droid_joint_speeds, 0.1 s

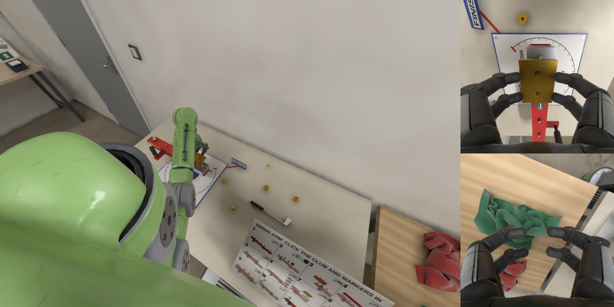R joints 72 -2 70 34 135 127 -46, 226 -644 195, 0 0 -100, -31 95 0, 28, tips 18 -22 130, 18 22 130, -18 22 130, -18 -22 130. L joints 34 -15 76 44 49 -132 12, 434 435 195, 0 0 -100, -100 4 0, 47, tips 19 32 135, 18 -31 133, -18 -31 133, -18 32 134. Torso joints 831. Base. Camera 97 37 870, 52 31 -79, 51 -86 0

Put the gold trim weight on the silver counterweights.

[0.00, 0.00, 0.00, 0.00, 0.00, 0.00, 0.00, 0.77, 0.000, 0.000, 0.000, 0.000, 0.000, 0.000, 0.000, 0.000, 0.000, 0.000, 0.000, 0.000, -0.02, -0.11, 0.06, 0.06, 0.01, -0.02, 0.03, 0.74, 0.000, 0.000, 0.000, 0.000, 0.000, 0.000, 0.000, 0.000, 0.000, 0.000, 0.000, 0.000, 0.000, 0.000, 0.000, 0.00]
